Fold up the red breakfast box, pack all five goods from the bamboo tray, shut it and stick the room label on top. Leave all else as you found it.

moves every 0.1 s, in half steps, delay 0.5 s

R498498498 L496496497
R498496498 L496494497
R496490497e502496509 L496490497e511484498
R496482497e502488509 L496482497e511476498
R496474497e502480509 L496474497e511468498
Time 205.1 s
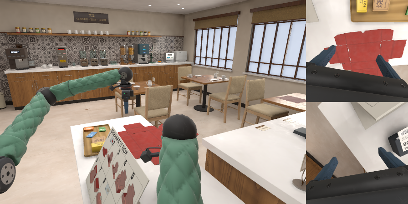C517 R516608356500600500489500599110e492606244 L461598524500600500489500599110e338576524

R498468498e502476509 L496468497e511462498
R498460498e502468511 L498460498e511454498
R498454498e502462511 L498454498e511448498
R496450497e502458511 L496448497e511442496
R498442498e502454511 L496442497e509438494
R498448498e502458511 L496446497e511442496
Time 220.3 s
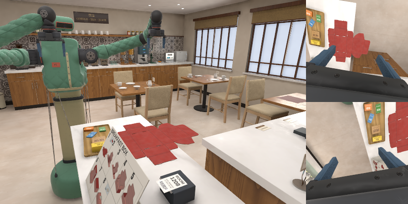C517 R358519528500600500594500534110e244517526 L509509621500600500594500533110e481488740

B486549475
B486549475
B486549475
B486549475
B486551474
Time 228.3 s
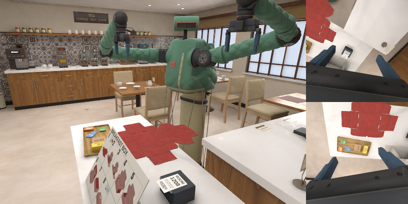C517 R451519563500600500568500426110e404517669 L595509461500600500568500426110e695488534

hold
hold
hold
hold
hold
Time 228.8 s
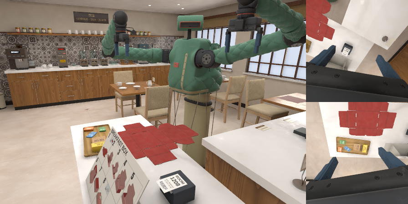C517 R452519559500600501564500423110e409517667 L591509450500600500564500423110e693488519

R518522512505514497500e499488506
R533544525510530492495e495468522
R542554535510536490500e493460531
R542552535511536488500e496458530
R542552533511536488500e499456524
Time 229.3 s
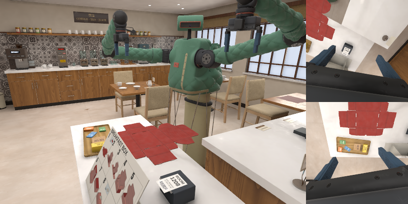C517 R451519559500600500564500423110e410517666 L590509450500600500564500423110e693488517

R540552531511538488495e502458519
R543554529511538488500e500486510
R541554529511536488500e498514502
R541554529511536488500
R542554531511536488495
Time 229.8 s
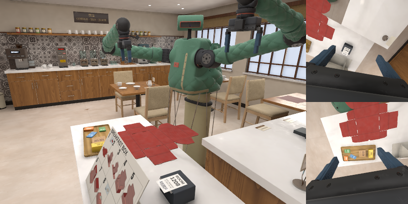C517 R459530564507599507545503411105e408508674 L590509450500600500564500423110e693488517

R542554531511536488500
R543552529510536490500
R543554529513536488500
R545554530513536488495
R543554528511536488500e494534509
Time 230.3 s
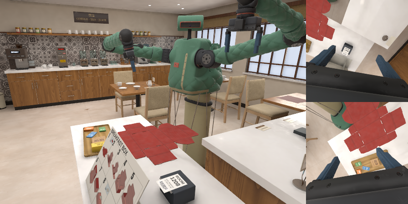C517 R470544571520597512514510401100e407505680 L590509450500600500564500423110e693488517

R541552527510536490500
R541554527510536490500
R541552527511536488495
R541552527511536488500
R541554527511536488500
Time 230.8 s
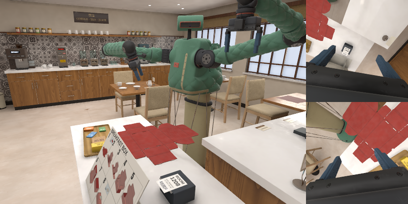C517 R481559578534593514483521404090e405514683 L590509450500600500564500423110e693488517

R541554527510538490500e497534514
R542552525510536490495e498530510
R541554527513536488500
R540552525511536488500
R540552525510536490500
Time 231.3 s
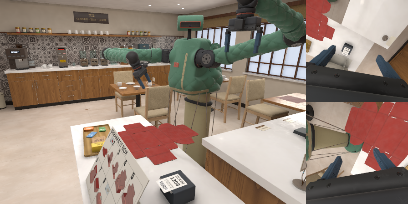C517 R492574584547588510456533417085e403523689 L590509450500600500564500423110e693488517

R542552525510536490495
R542554525511536488500
R540554525511536488500
R540554525510538490500e502530511
R538552524510536490495
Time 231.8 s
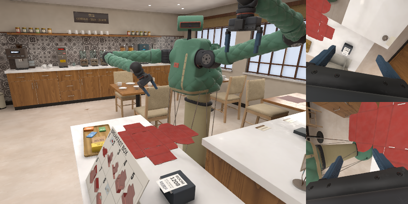C517 R503588590557582501435546439080e402531695 L590509450500600500564500423110e693488517

R538552524510536490500
R538556524513536488500
R538554524510536490500
R537556526510536490495
R538552524510536490500
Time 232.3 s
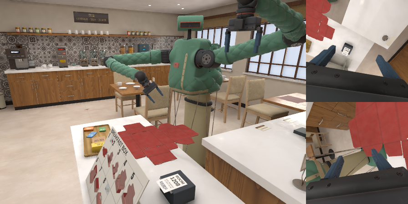C517 R513603596563577489425558468075e402540700 L590509450500600500564500423110e693488517

R538554524513536488500e511556504
R538554524510536490500
R540556525510538490495
R538554524510538490500
R538554524511536488500
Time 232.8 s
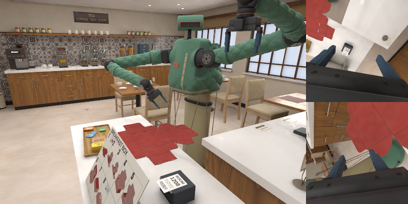C517 R523618601565572476425566499065e403550703 L590509450500600500564500423110e693488517

R535554526510536490500e541606546
R535556526512536490495
R536556524512536490500
R536554524510536490500
R536556524510538490500e571600562
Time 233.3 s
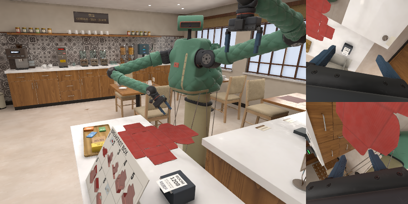C517 R533633606561569462437572530060e408571710 L590509450500600500564500423110e693488517

R535556526510538490495e575594561
R536556524510538490500e579588560
R534554524510534490500e578578557
R521532517506522493500e552546535
R507510508
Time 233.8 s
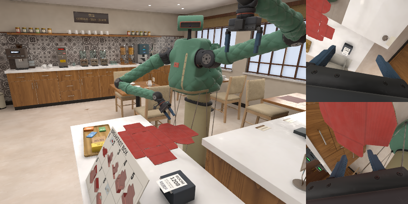C517 R543647612554569451458572555055e422600725 L590509450500600500564500423110e693488517

R500500502
hold
hold
hold
R501496504
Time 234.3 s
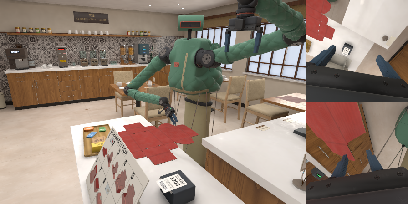C517 R551661617544569443482569570050e440620741 L591509450500600500564500423110e693487517

R503494505
R501496504
hold
hold
hold
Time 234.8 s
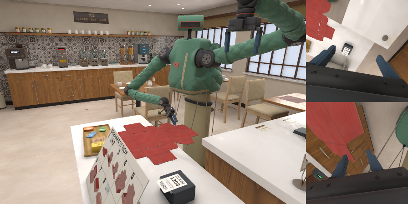C517 R551661617544569443483569570050e441620741 L590509450500600500564500423110e692487517

hold
L499498504
L498504502498502502500
L496510499497504504500e496500497
L495516497497504505500e498502498
L493522494496504507500e500506498
L491528492494506509500e500508498
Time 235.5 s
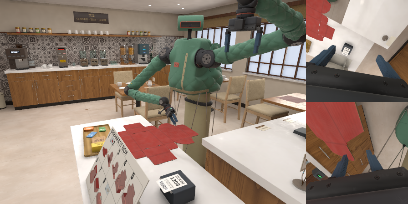C517 R551661618544569443483569570050e441620741 L590509450500600500564500423110e692487517

L488534489494508509500e502510498
L484536488492510511500e501512496
L482544488491512512500e503516496
L478548487491512512500e505520497
L474554486489514514500e503524495
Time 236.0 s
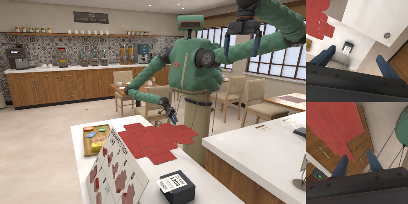C517 R551661618544569443483569570050e441620741 L589513448496600498562501421110e693489517

L470560486486516516500e502530492
L468568487486516518500e504536493
L464576486484518517500e502542490
L458584485482518517500e501550488
L451598490480520516500
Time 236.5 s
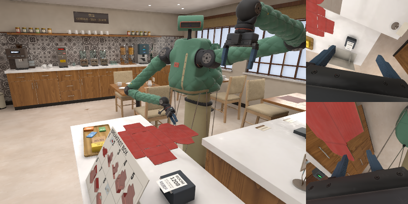C517 R551661618544569443483569570050e441620741 L584525444486599493554501416110e696494517

L442614492478522516500
L437622497478524516500e488590477
L431636506477524513500e483606474
L424634519477526513500
L415634533476528515500
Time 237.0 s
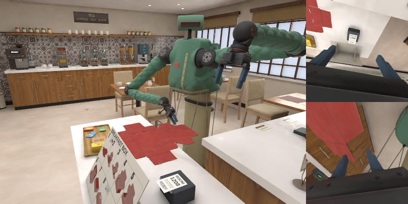C517 R551661618544569443483569570050e441620741 L575544439470594483540497409110e698503516

L409628546476530515500e468606477
L397626562472536517500e460606477
L383616571465542519500e454608478
L382600575461546518500e447602479
L395564562455544517500e449578481
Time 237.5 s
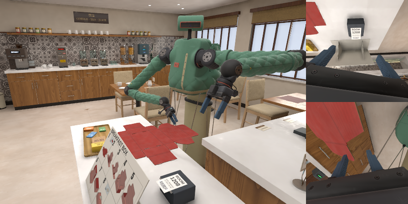C517 R551661618544569443483569570050e441620741 L557577439454585474521483404110e695523511

L406538550452544514500e451560481
L419518536448540512500e455544482
L431504526447538509500e453526480
L435498525447538509500e457518481
L437494528447540507500e455516480
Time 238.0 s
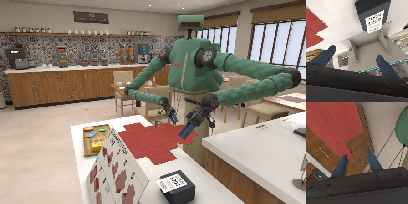C517 R551661618544569443483569570050e441620741 L531608453433569473494459409110e686546506

L440494532447538507500e457518483
L443492539445540507500e455514482
L445494546445540507500e453504480
L448494550448542505500e451502479
L451498557448544505500e449500479
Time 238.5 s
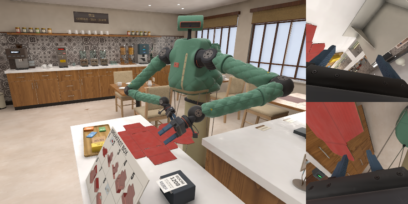C517 R551661618544569443483569570050e441620741 L510614462417549474472422444110e675555502

L457500560448544505500e451492479
L462504565446546505500e449490479
L465510570444550504500e447488479
L471514570446550505500e447486479
L480516565450546504500e451480479
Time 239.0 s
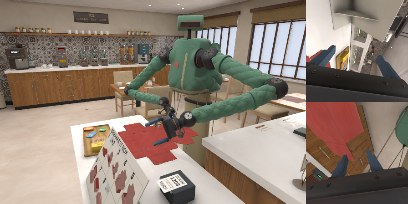C517 R551661618544569443483569570050e441620741 L494613472407534487466406500110e665557498

L489520563453546502500
L493522560453546502500
L501526555453548500500
L508530551457546499500e456474485
L513532544457546499500e456470485
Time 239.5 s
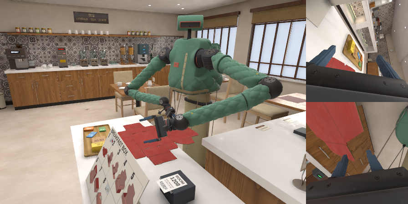C517 R551661618544569443483569570050e441620741 L485616488405528512482418555110e655555493

L518534539459546500500e456474487
L524534532462546498500e455478489
L530532525464544496500e459476489
L533532519464542495500e461474490
L534530511468538495500e465474491
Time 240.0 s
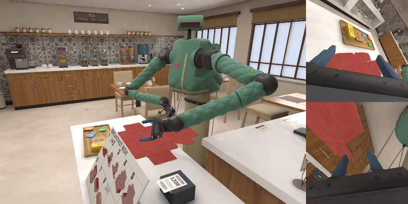C517 R551661618544569443483569570050e441620741 L484623502414537536514449585110e645549490

L536528505471538494500e461476492
L537528500473536494500e467478493
L535524497475534495500e469476493
Re496498491 L538524494475532493500e469478493
L537518489477530491500e468480495
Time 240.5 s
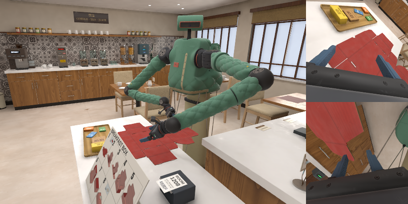C517 R551661618544569443483569570050e441620741 L490633509433553552548478585110e638541487

L535514487481528492500e470482496
L533516487483526494500e472488496
L530510486483522494500e474488497
L525506487485518493500e476486497
L525506489489516494500e478488495
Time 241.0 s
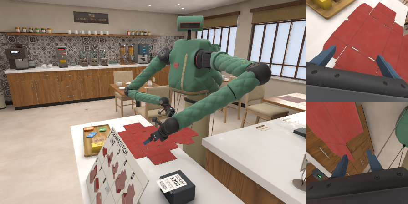C517 R551661618544569443483569570050e441621741 L500641508453569555572495569110e632534486

L521504490491514496500
L518502492493512496500
L513500495493510496500
L509500498
L504498501
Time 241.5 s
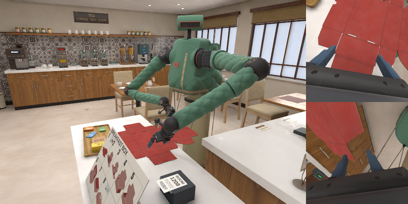C517 R551661618544569443483569570050e441620741 L508645504469580552585500552110e629529485

hold
hold
L502496502
hold
hold
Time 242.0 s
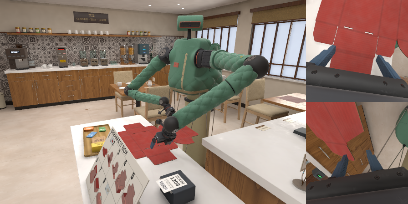C517 R551661618544569443483569570050e441620741 L512646501476584549590500543110e628526485

L501494504
hold
L501494504
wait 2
R502510492500500500473 L496536501498502500490e464518495
R504526482500500500460 L493572503
R509540469500500500460e511518466 L493576503e458554497
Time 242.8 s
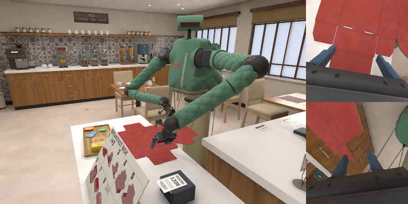C517 R551661618544569443483569570050e441620741 L512646501476584549590500544110e629526485

R514546464500500500469e517522459 L496552501e482554500
R524548462e522528454 L502534500e487542501
R532544466e524532454 L504524503e485530501
R526514473502502498500e515520458 L504524503
R516478483503502495500e499506465
R508444491504500493500e483490474
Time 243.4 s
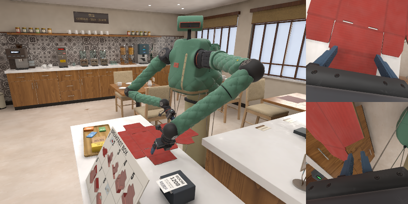C517 R552666614544569443483569570010e443623738 L511657501477584549591500543100e623532485

R504424499504500491500e474482476
R498404498507500487500e467472473
R493394496507500485500e460468469
R485386493507500485500e454460466
R478388489504500489500e453454463
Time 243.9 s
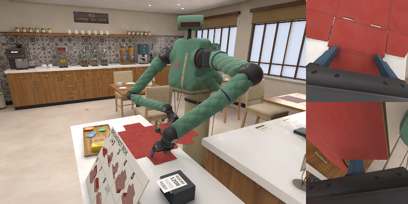C517 R558672606545569443485569571000e447629728 L511660501477583550590500543100e623537485

R470390486504498493500e451446463
R463394484e451442463
R454398478500500500500e448438465
R446404474497500504500e448432466
R437408470496500507500e445426472
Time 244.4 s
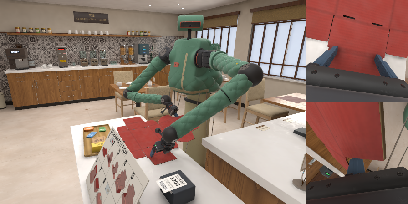C517 R557648605552567447492566575000e439623722 L511660501476583550590500543100e623537485

R429416469496500509500e447422481
R422422463494500511500e448418487
R418428462494500511500e452418494
R415440459493500513500e459424500
R407446456492502517500e462426506
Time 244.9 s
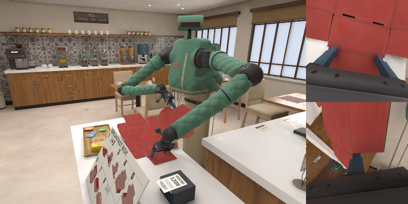C517 R546622599554566448493565575000e427608713 L511660501476583550590500543100e623537485

R405458455490502516500e471434510
R402464453490500518500e475442513
R399476454490500518500e480450516
R398484452492500519500e483458515
R396494451490500518500e489466514
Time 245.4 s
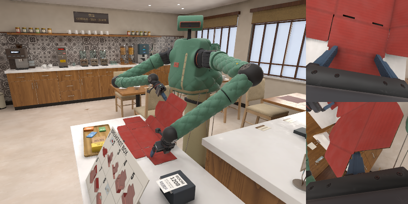C517 R526603590548568445486568572000e415588709 L511660501476583550590500543100e623537485

R396502451490502520500e492474511
R398514452491502523500e495484505
R404522453493500525500e496488497
R404534453496502528500e496488489
R407544456498504528500e497494483
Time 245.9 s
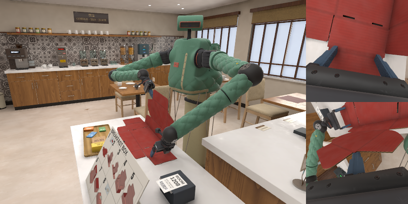C517 R501596578537571440475570567000e409574712 L511660501476583550590500543100e623537485

R411556457500504529500
R415562459502504529500
R420570463502504529500
R425578466502506531500e508520471
R435584470500506529500e510524471
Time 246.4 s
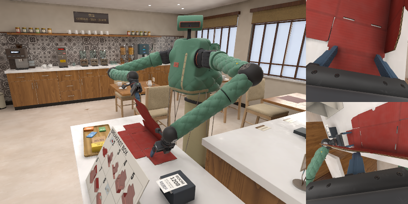C517 R474601565522573435461568562000e407568713 L511660501476583550590500543100e623537485

R444586474500506527500e514534472
R453584480501504523500e515538477
R463580484501504516500e517538477
R468574487499504512500e516536481
R473564490500504510500e516534483
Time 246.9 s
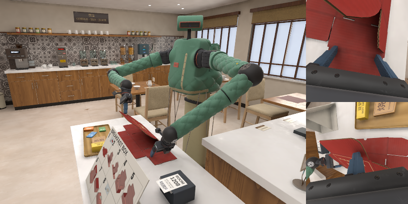C517 R452618554500576435447555565000e408571708 L511660501476583550590500543100e623537485

R485540495e509520488
R498506500
R516458510499498494500
R535418518499496485500
R546398522500496482500e481456514
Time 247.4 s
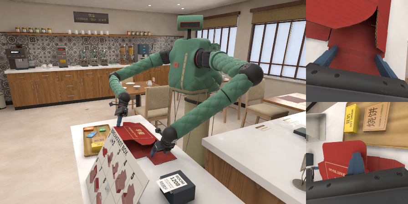C517 R440639549485575436441545567000e412580703 L511660501476583550590500543100e623537485

R554398526500496480500e481454512
R559402529499496475500e484458517
R565410532500494473500e488468520
R574416538498494471500e491474523
R579424541498496471500e493484523
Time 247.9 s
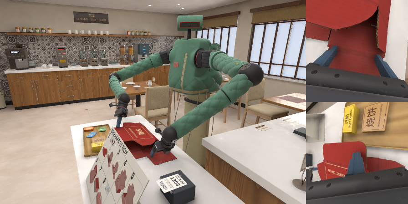C517 R442636549487575436441546566000e411579704 L511660501476583550590500543100e624537485

R584434546500496469500e497492522
R590440550500496469500e500498520
R595450555502498472500e502504519
R596464559501498474500e504510519
R588490570501498478500e507520536
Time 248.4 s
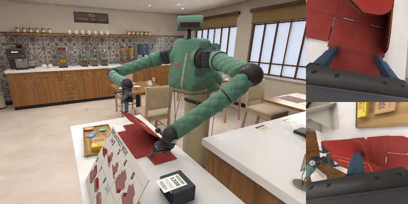C517 R458612557505576435450559564000e407569710 L511660501476583550590500543100e623537485

R573514579499498484500e513532554
R559534586496498491500e518536569
R551546588495500495500e520534582
R547552590495500495500e525534587
R543554587495500495500e530534590
